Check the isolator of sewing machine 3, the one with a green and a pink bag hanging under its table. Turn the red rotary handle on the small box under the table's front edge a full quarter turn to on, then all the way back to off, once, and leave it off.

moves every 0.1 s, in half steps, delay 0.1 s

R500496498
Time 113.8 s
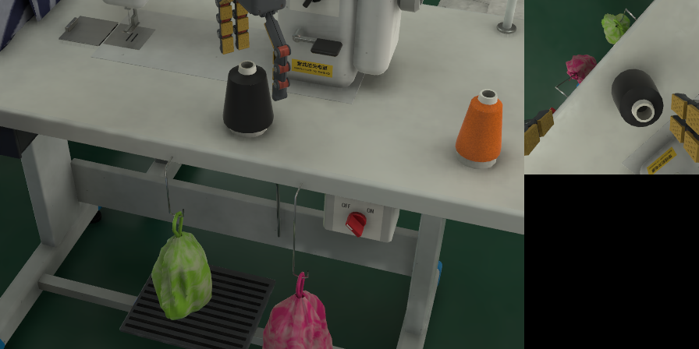C541 R496675512500600500455500589132e423537479

R499494488504502501500
R499490473509508504500
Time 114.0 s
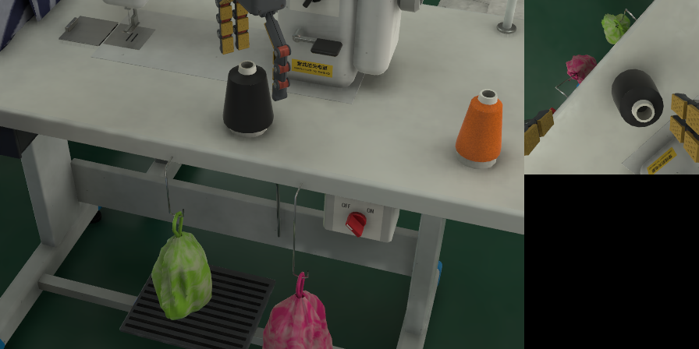C541 R497675512500600500455500589132e423537479

R502488452517514508500
R505488437526518512460
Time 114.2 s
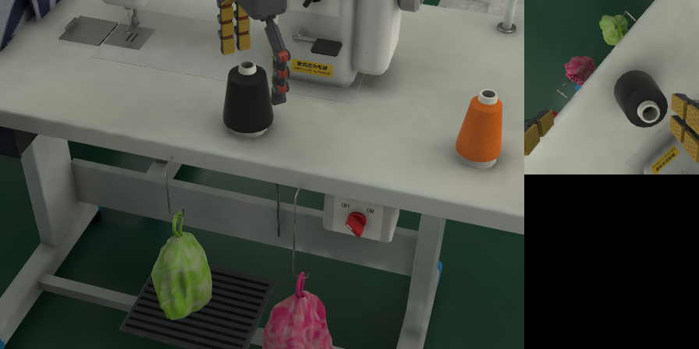C541 R497674509498600504458496591132e423536477

R505494429529522515460
R507500428531524515460
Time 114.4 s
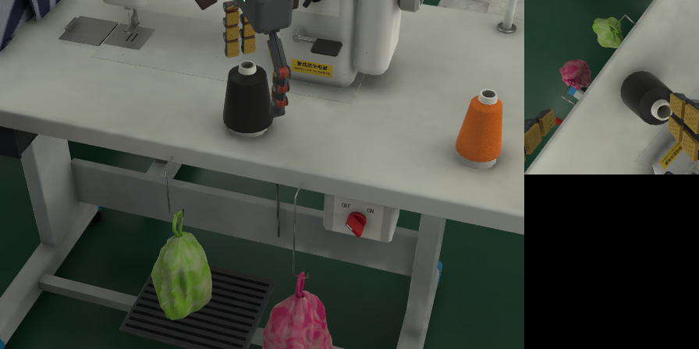C541 R497673502494599514465485593127e424535471

R508506432529522515460
R507510436529522515460
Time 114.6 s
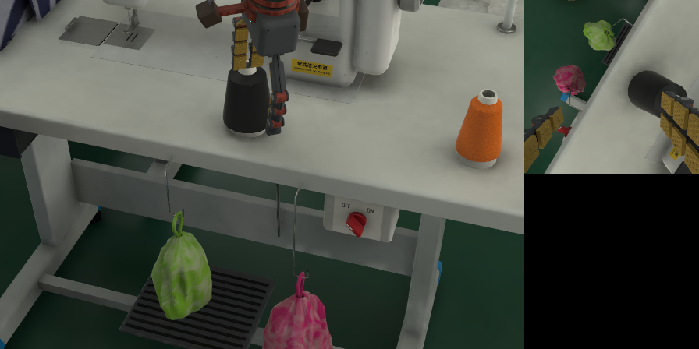C541 R498674494490596525475473593111e427536464

R508516440529522515460
R511520444528524514460
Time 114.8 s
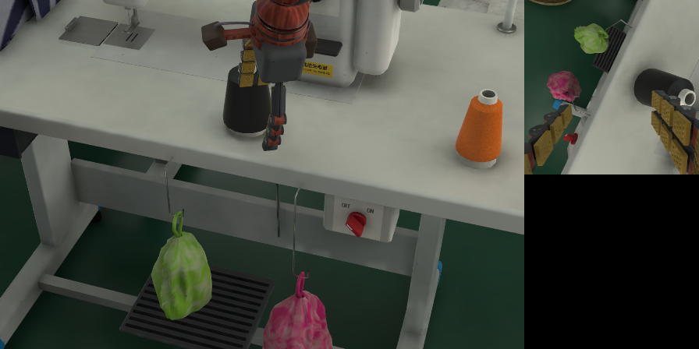C541 R499675488487592536484462591092e430538457

R511526446528524514463
R510530450528522514500
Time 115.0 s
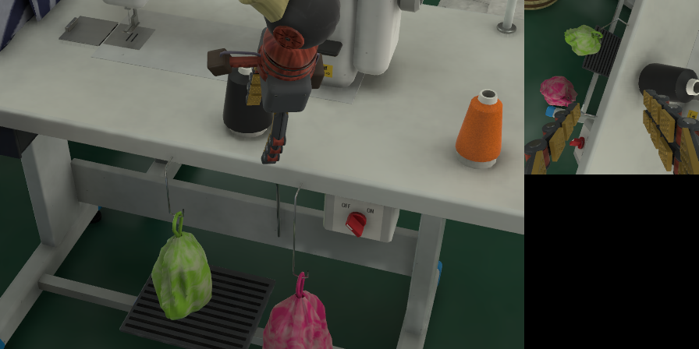C541 R500678482486588546494453588074e433542450

R511536454530522513500
R512538458530524513500
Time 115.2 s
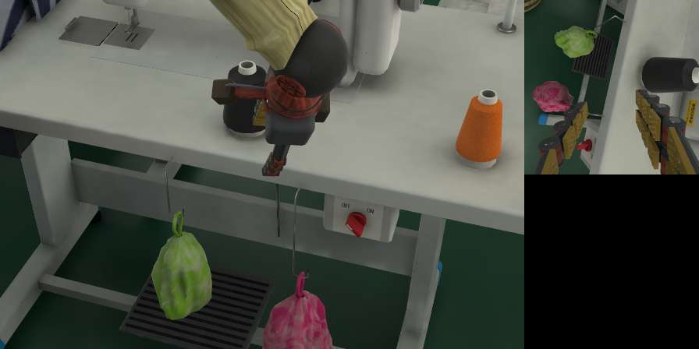C541 R502681477486581556503444582055e437548443

R513542462529524515500
R514544466528524514500
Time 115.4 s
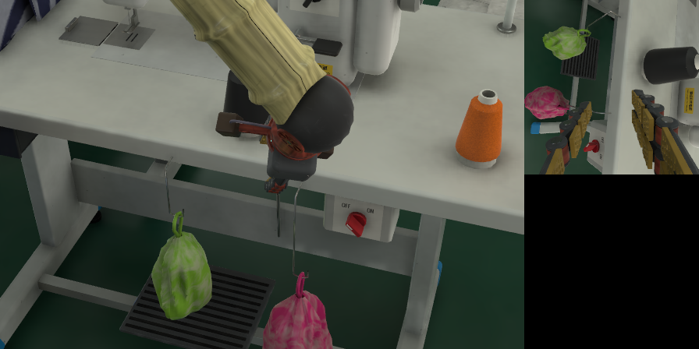C541 R503686472487574566513435575051e440555436

R515546469528524514500
R517548471528524514500
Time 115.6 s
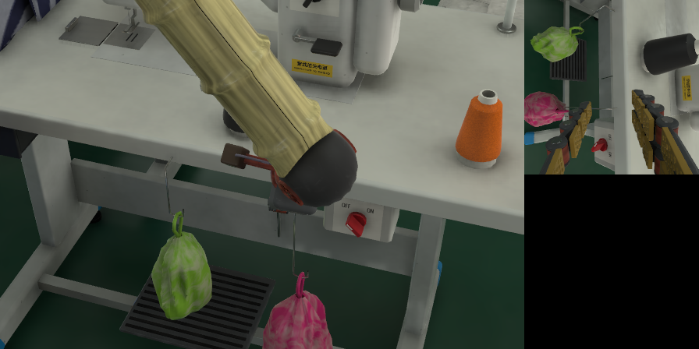C541 R505691469489566574523429567051e444563431

R518550475530524513500
R519552479530524513500
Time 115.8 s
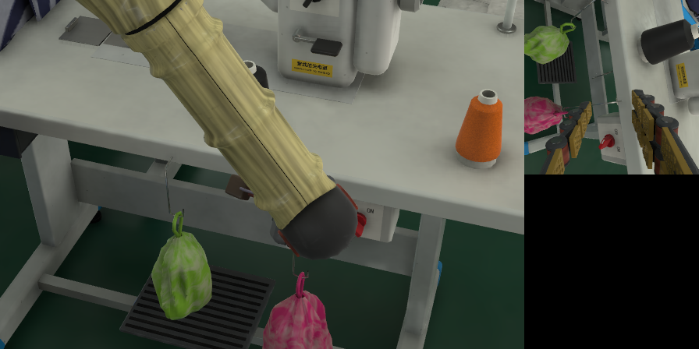C541 R507696466492558581532424557051e447572425

R520552482528524514500
R523550486528524514500
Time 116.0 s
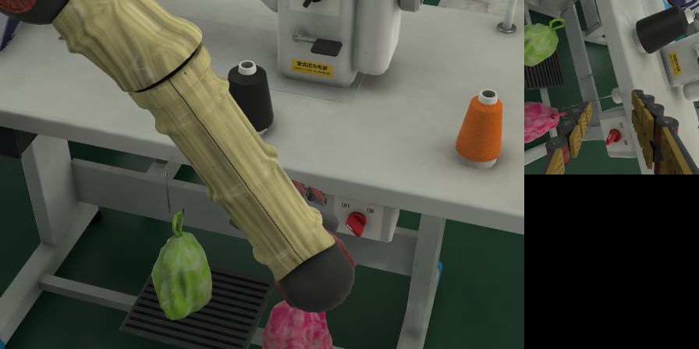C541 R510702463497548588541420545051e449583420

R525550492528524514500
R525552494530524513500
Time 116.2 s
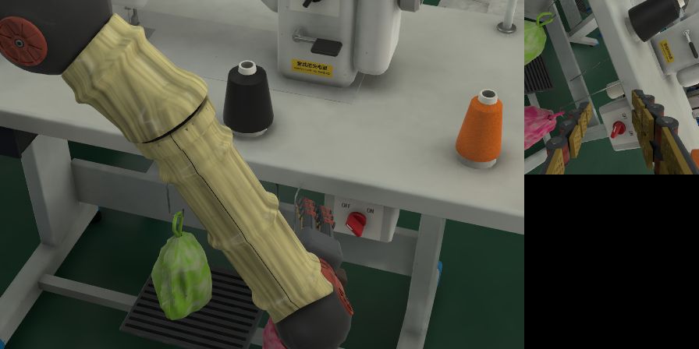C541 R512708462502539592548419533051e450593417

R527552499530524513500
R527552501528524514500
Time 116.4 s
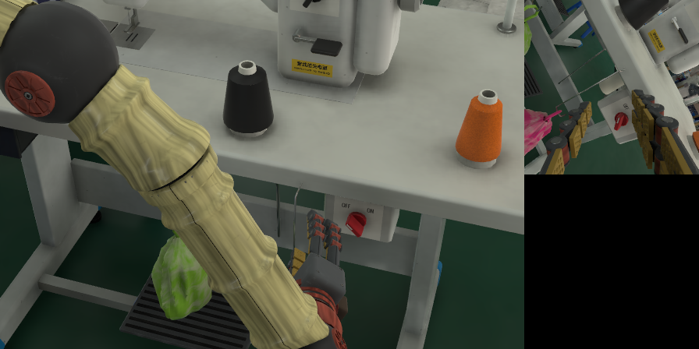C541 R515713461508529595554419520051e451605414

R531548507528526514500
R532546511528526514500
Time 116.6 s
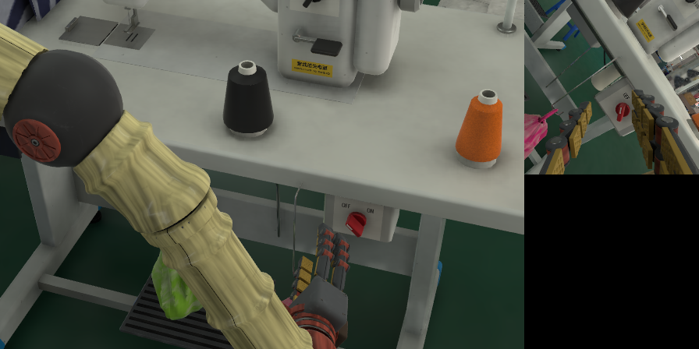C541 R519719461514520597560420508051e450617413

R528540514526524514500
R526532514523520511500
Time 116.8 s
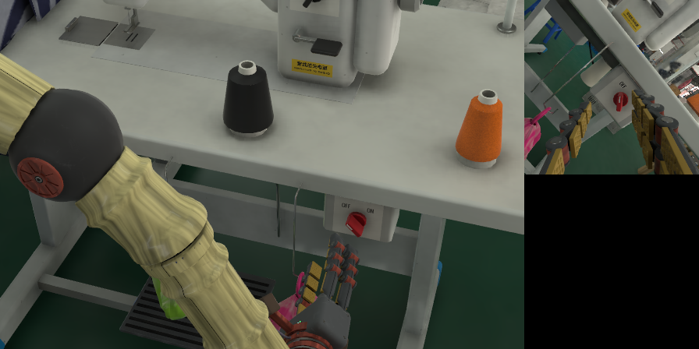C541 R522724462521511597564423494051e449628413

R522522513518516508500
R516516513514512507500
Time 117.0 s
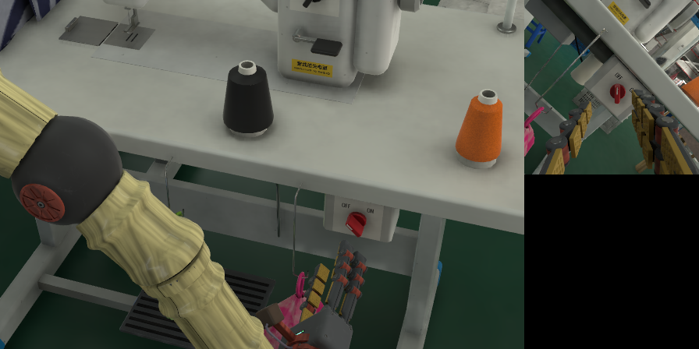C541 R525728464527504596566427484051e448637415

R508506508507508504500
hold
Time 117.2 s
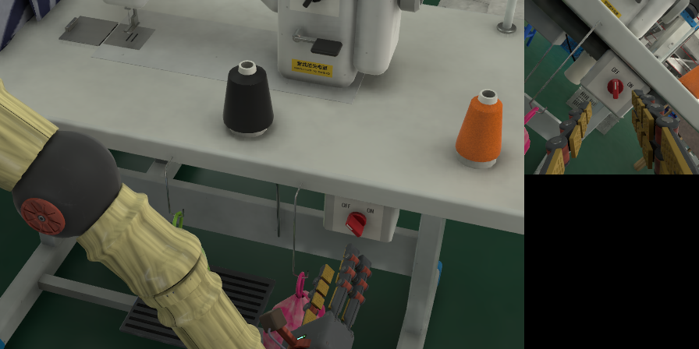C541 R526730464530500595567429479051e447643416

R499496502
R499496502500502500500
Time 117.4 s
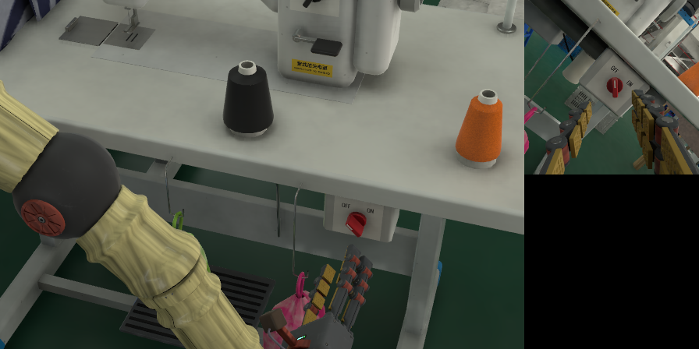C541 R527730465531500595567429478051e447644416

hold
hold
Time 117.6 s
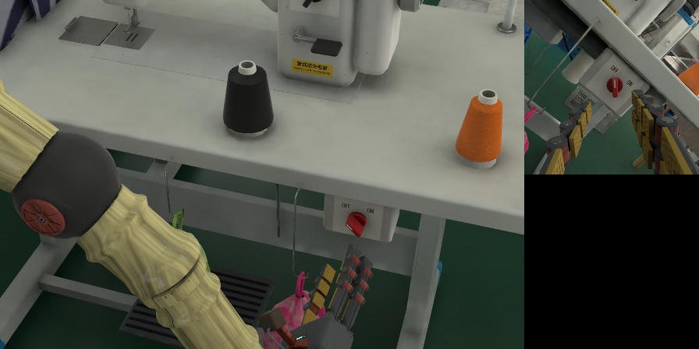C541 R527730465532500595567430477051e447644416

R498494507
R500490515500500498477
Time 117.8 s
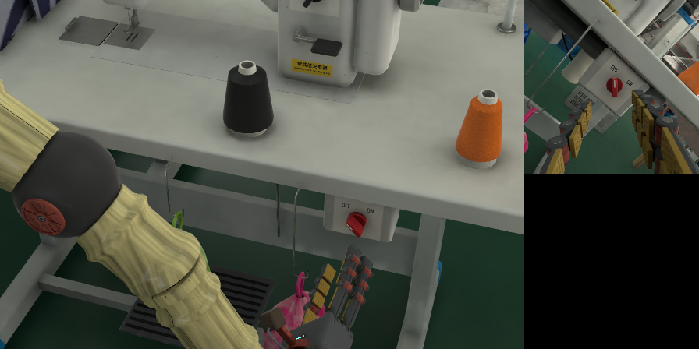C541 R527730465532500595567430477051e447644417

R504486526
R509484535
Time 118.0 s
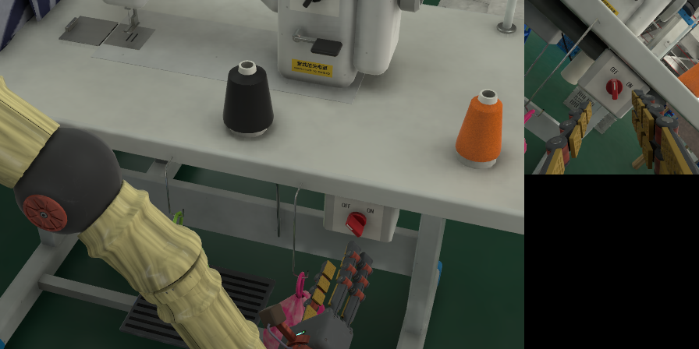C541 R527729467532500595567429477051e447643417

R508486541
R509490545
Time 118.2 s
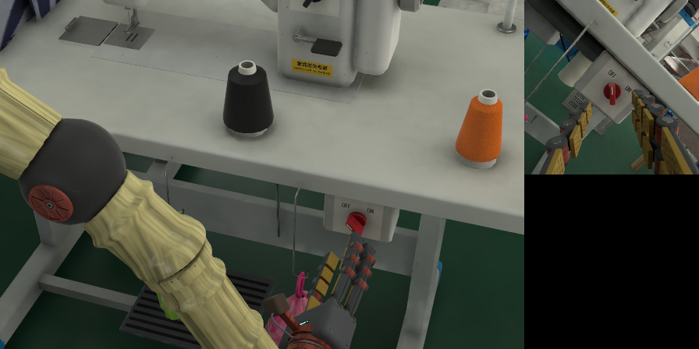C541 R528728471532500595567429478050e448642419

R511492543
R510492539
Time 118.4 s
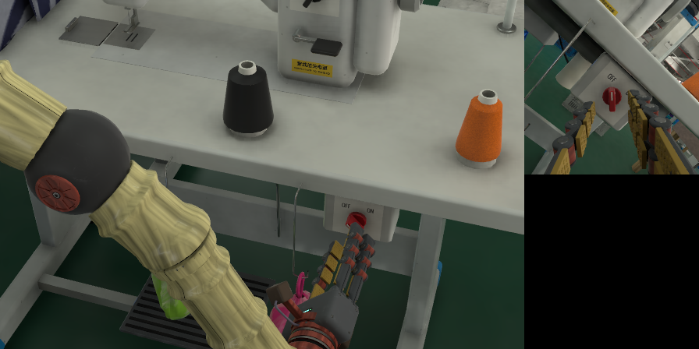C541 R530728475532500595567429478037e449641422

R508494533
R504496526500500500472
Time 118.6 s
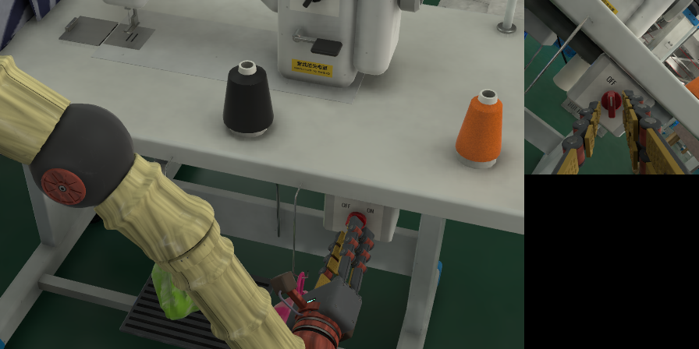C541 R531727479532500595567429478028e450641425

R502496516
R501496510
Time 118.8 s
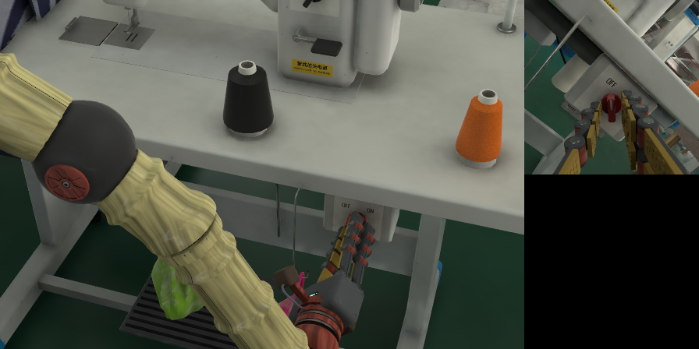C541 R532727482532500595567429478021e450641427

hold
hold
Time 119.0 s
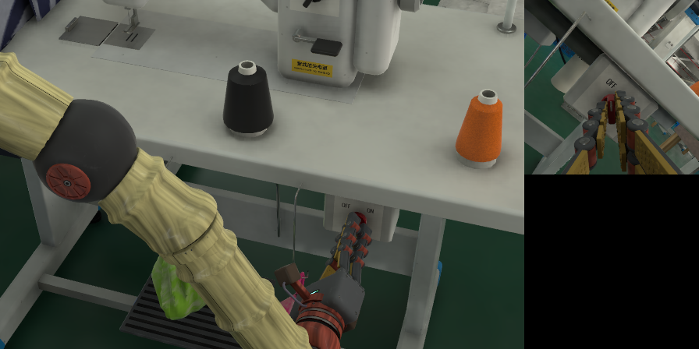C541 R532727482532500595567429478009e450641427

R499494502
hold
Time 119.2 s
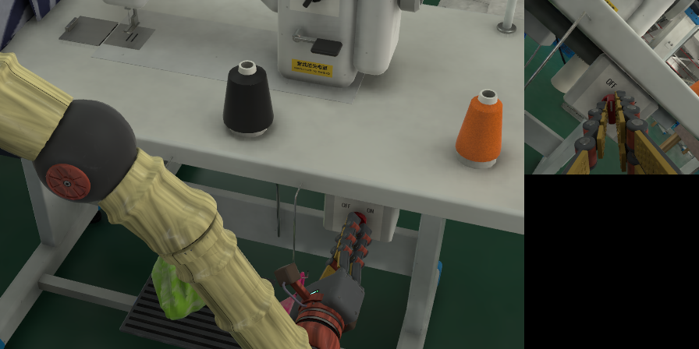C541 R532727482532500595567429478009e450641427

R499494502501500504500
R499494502508500525500
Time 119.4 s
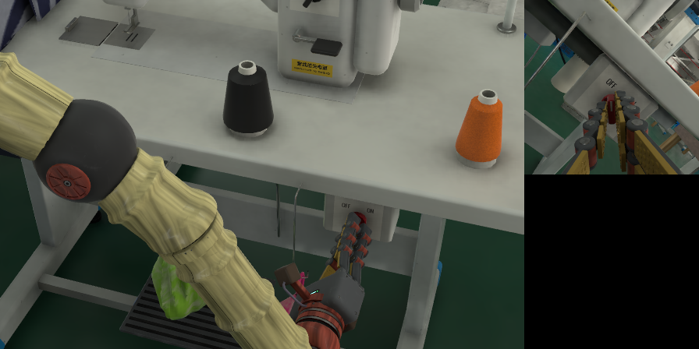C541 R532727482532500595567430478009e450641427

R499494502517500549500
R499494502525500576500
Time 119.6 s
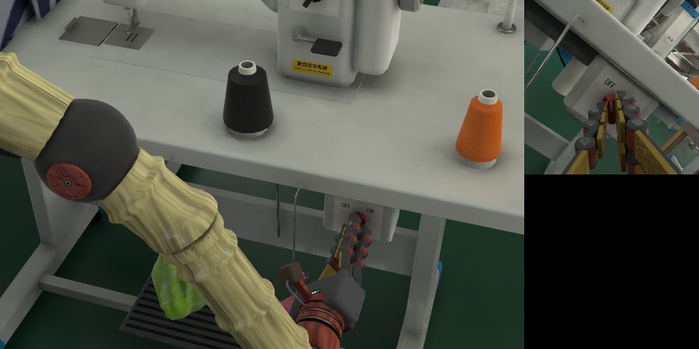C541 R532727482532500595575439475009e450641427

R499496502532500595500
R499496502535500605500
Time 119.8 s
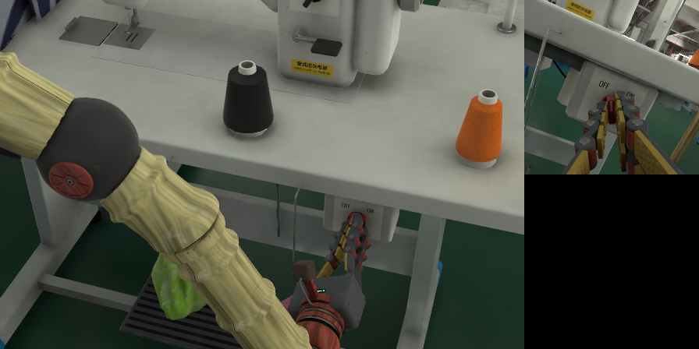C541 R532727482532500595589466470009e451641427

R499496502535500607500
R497496503535500605500
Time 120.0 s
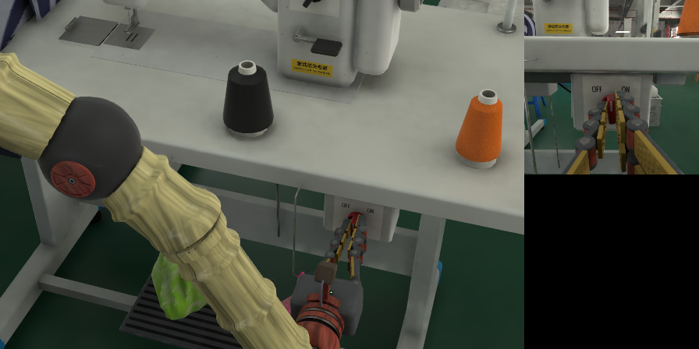C541 R532727482532500595595505468009e451640427

R497496503533500599500
R497496503526500578500
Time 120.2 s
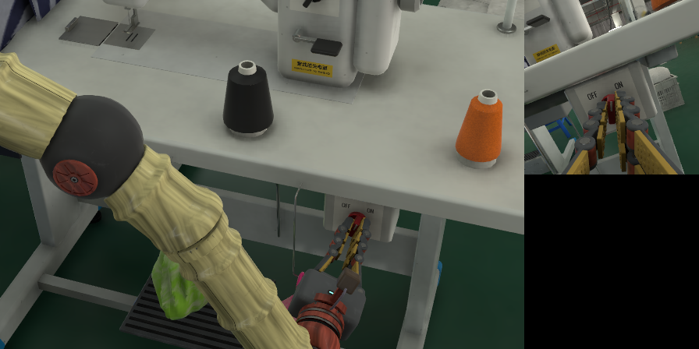C541 R532727482532500595586543471009e452640427

R497496503518500555500
R497494503509500529500
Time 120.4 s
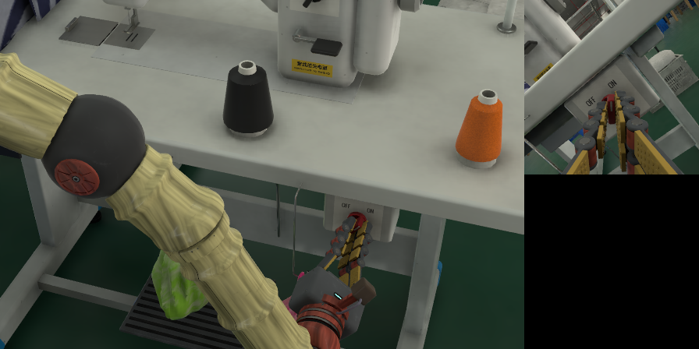C541 R532727482532500595572565476009e452639427

hold
hold
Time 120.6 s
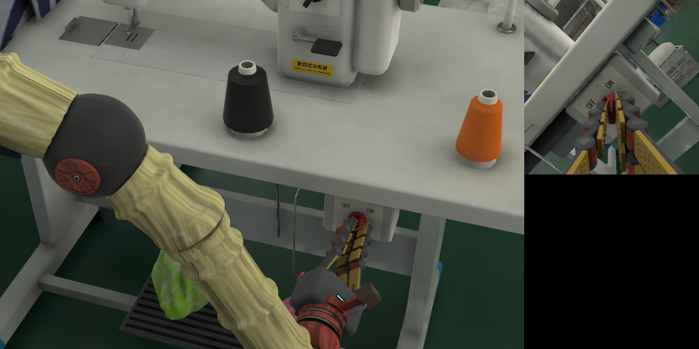C541 R532727482532500595567571477009e453639427

R497494503494500477500
R497494503485500450500
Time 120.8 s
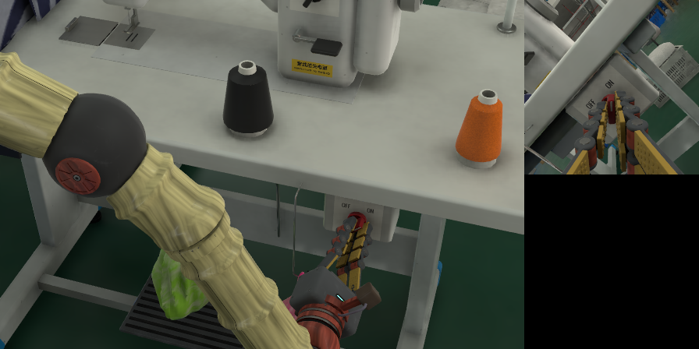C541 R532727482532500595567570477009e453639427

R497494503475500424500
R497494503468500405500
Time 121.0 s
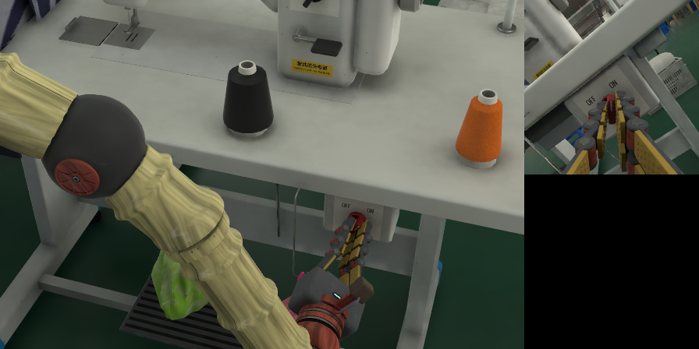C541 R532727482532500595581553473009e452639427

R497496503465498393500
R497496503464498391500
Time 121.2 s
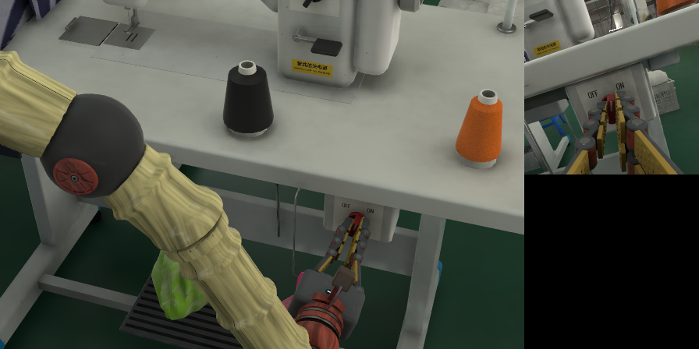C541 R532727482532500595593517468009e452639427

R497496503465500393500
R497496503466500399500
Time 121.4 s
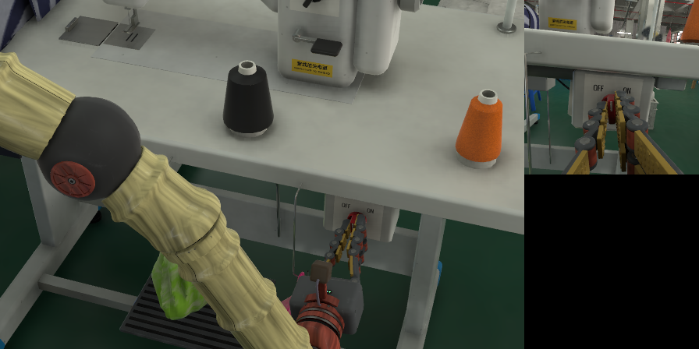C541 R532727482532500595592477469009e451640427

R499496502471500419500
R499496502479500441500
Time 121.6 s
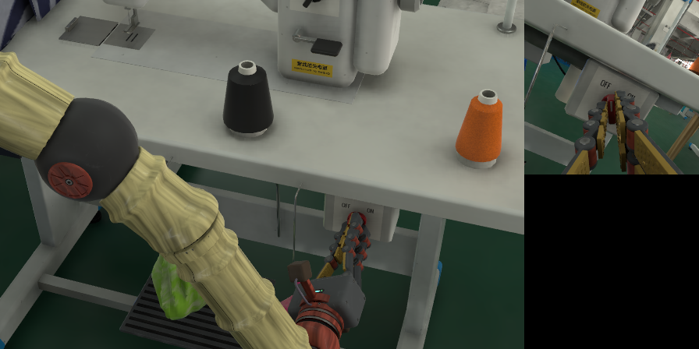C541 R532727482532500595578444474009e451641427

R499496502488500468500
hold
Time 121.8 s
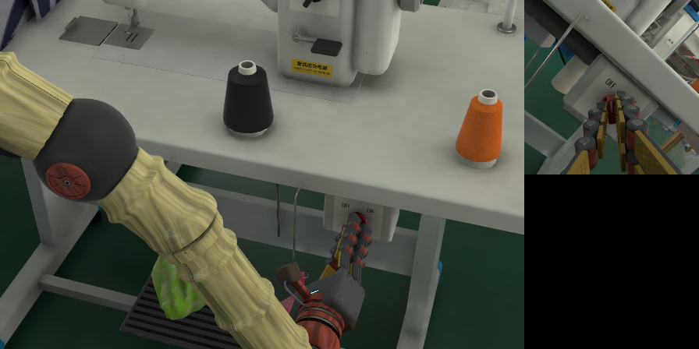C541 R532727482532500595567429478009e450641427

hold
R499496502499500496511
hold
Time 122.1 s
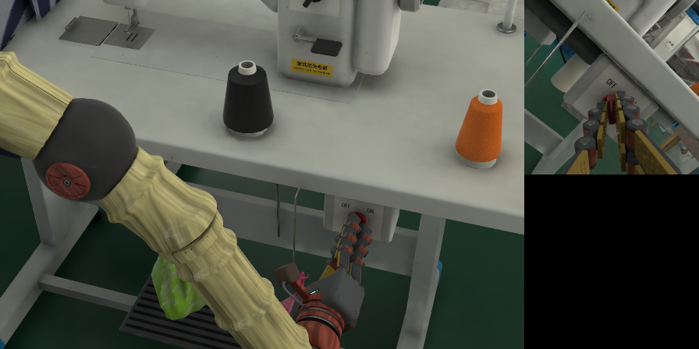C541 R532727482532501595567429478009e450641427

hold
hold
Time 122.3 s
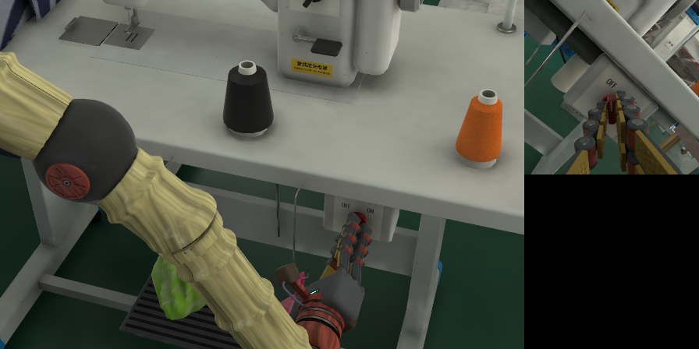C541 R532727482532500595566429478011e450641427

hold
hold
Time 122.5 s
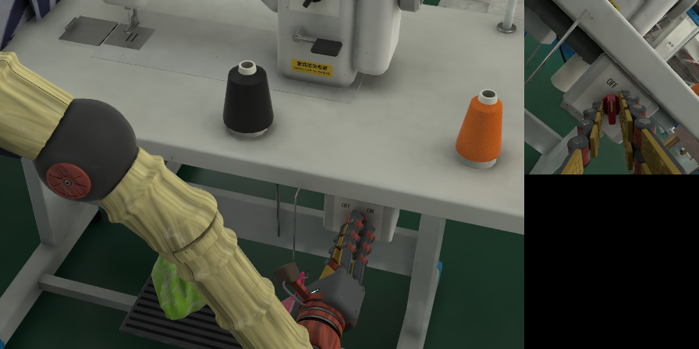C541 R532727483532500595566428478020e450641428

R495494497500500500535
R492494485
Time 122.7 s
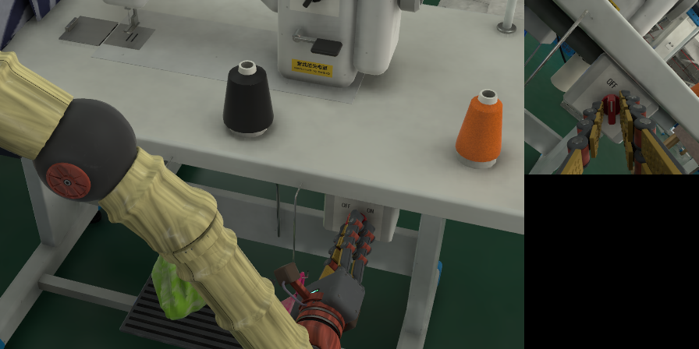C541 R532727482532500595566428478021e450641428

R488494470
R481496451
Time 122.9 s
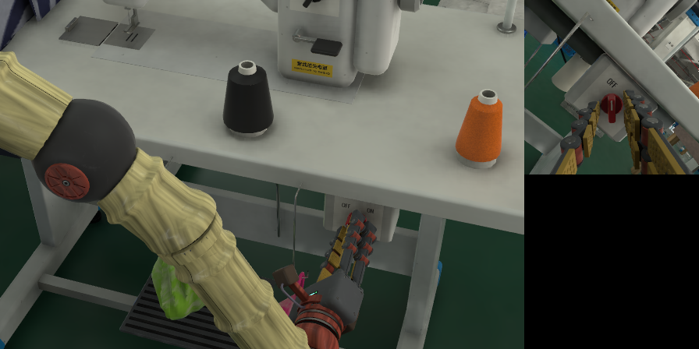C541 R531727480532500595566428478034e450641427

R476496438
R474496428
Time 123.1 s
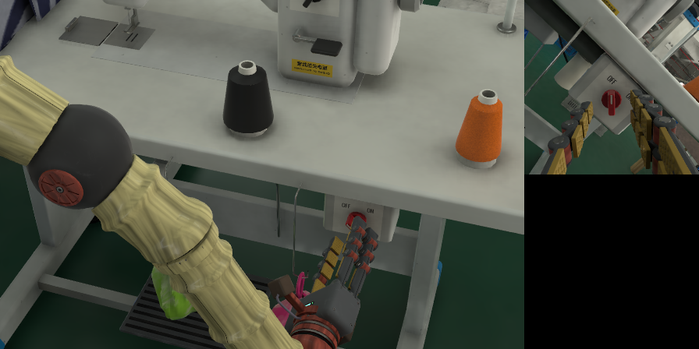C541 R529727475532500595566428478052e449640424

R475496432
R480498445
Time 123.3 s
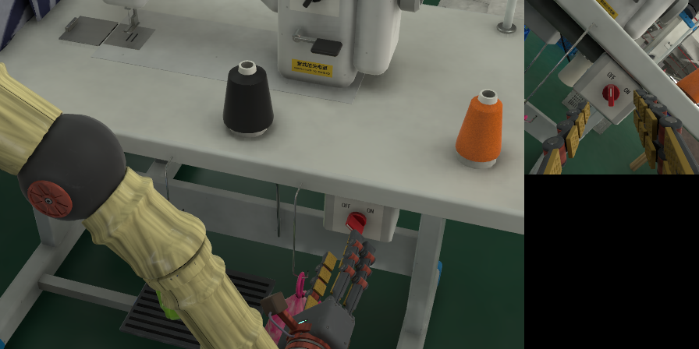C541 R527727467532500595566428478055e448640419

R486496460
R491496480
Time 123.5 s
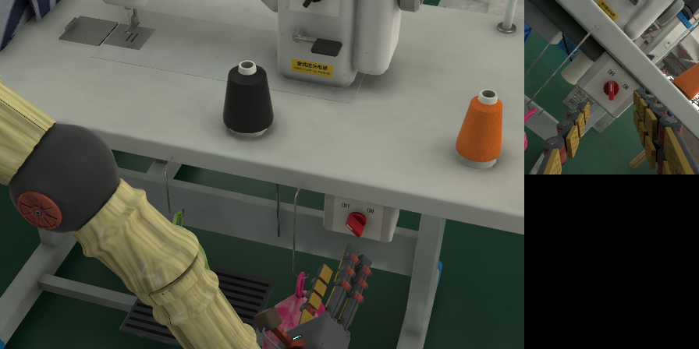C541 R525727462532500595566428478055e447640415

hold
hold
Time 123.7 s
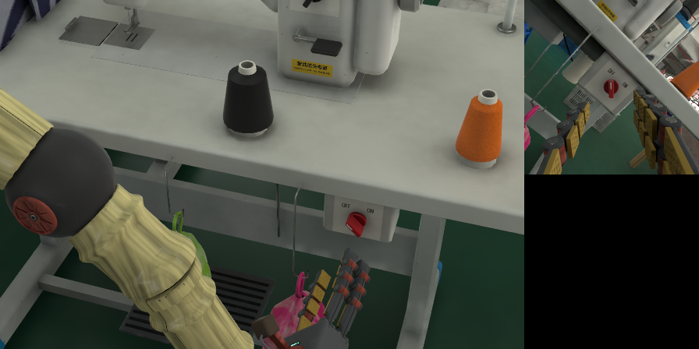C541 R525727460532500595566428478055e446640413

hold
hold
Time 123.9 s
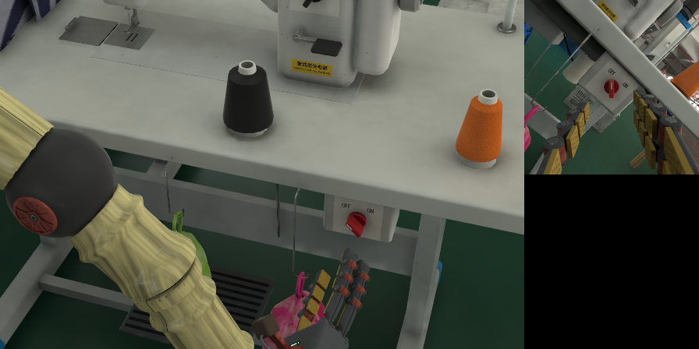C541 R525727460532500595566428478055e446640413

hold
R496494501
R494492501
hold
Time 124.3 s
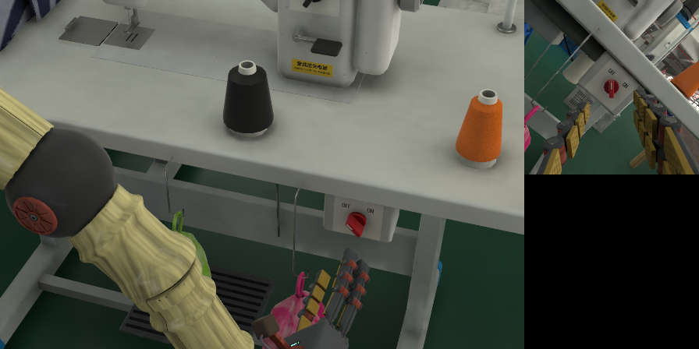C541 R525727460532500595566428478055e446640413

hold
R498494500
